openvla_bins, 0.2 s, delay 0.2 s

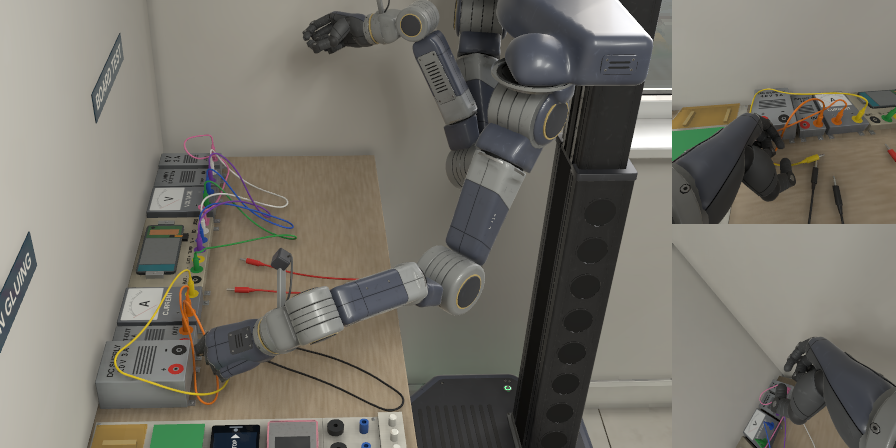R -63 -356 1755, -88 47 4, -24 -53 81, 10, tips 18 29 107, 18 65 108, 7 43 74, -10 40 66, -21 39 59. L -168 203 1402, -12 37 92, 98 -12 18, 7, tips 17 -31 106, 18 -62 108, 6 -44 74, -10 -40 66, -22 -39 60. Base. Camera 999, 1 -84 -55

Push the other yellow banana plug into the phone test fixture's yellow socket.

128 128 128 128 128 128 27 128 128 128 128 128 128 128 128 128 128 128 128 128 128 128 124 127 151 115 130 125 18 128 128 128 128 128 128 128 128 128 128 128 128 128 128 128 128 128 128
